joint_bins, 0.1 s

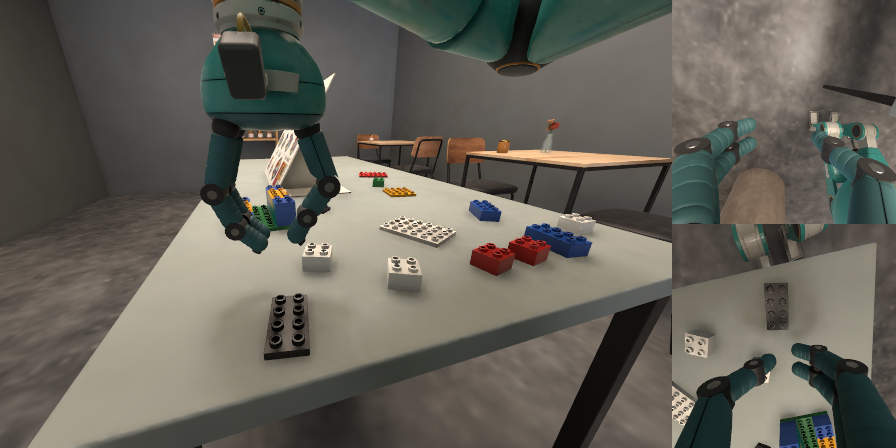R joints 105 54 -62 128 89 -98 22, 390 -80 64, 1 0 -100, 27 96 0, 16, tips 0 -17 145, 12 16 146, -12 16 146. L joints 136 125 -83 131 -66 101 -52, 330 391 195, 0 0 -100, 0 -100 0, 60, tips 0 39 145, 12 -38 147, -12 -38 147. Torso joints 308. Base. Camera 171 -39 150, 85 -39 -35, -42 -91 0

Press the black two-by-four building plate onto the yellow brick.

126 125 126 137 125 128 141 34 128 128 128 128 128 128 128 128 128 128 128 128 128 128 128 128 122 128 128 128 128 128 128 128 128 128 128 128 128 128
